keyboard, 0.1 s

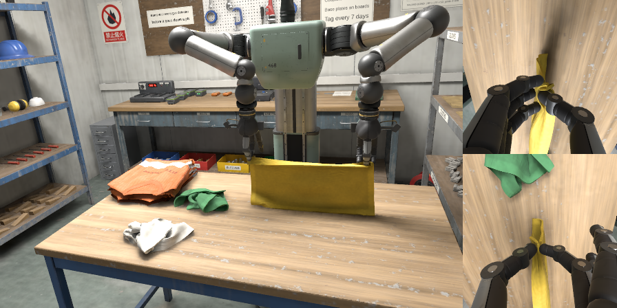R 35 451 1254, 0 100 0, 33 0 94, 2, tips 0 -13 144, 23 78 145, 0 7 143, -23 78 145. L 417 452 1118, 0 100 0, -33 0 -94, 2, tips 0 6 142, 23 -4 144, 0 -13 147, -23 -4 144. Base. Camera 1449, -3 33 94, 100 8 0

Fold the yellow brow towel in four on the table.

R> d2 f6 w8 x2 L> d3 f6 w8 x2
